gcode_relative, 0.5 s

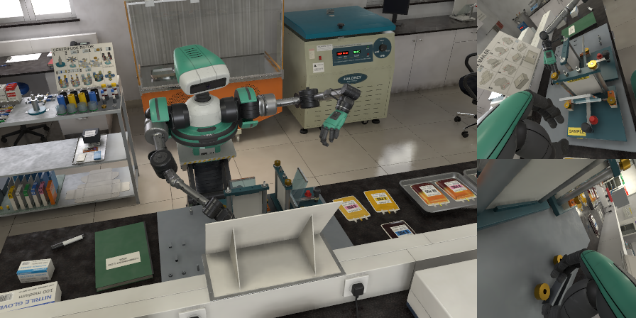R 641 59 55, 33 9 -94, -26 97 0, 41, tips 15 19 125, 23 75 125, 7 75 126, -10 40 66, -22 39 59. L 386 483 315, 0 0 -100, -50 86 0, 24, tips 15 -27 124, 23 -66 126, 7 -67 125, -10 -40 66, -22 -39 59. Base. Camera 1816 -171 1187, -84 15 -52, 21 98 -4

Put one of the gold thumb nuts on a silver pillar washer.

T1 G91 G1 X0.8 Y-0.4 Z-23.2 A0.2 B-0.4 C0.0 S36.9
T1 M100 (thumb) -0.1 4.2 0.0
T1 M100 (index) 0.0 -2.3 0.0
T1 M100 (middle) 0.0 -3.0 0.0
T2 G91 G1 X0.0 Y0.0 Z0.0 A0.0 B0.0 C0.0 S24.1
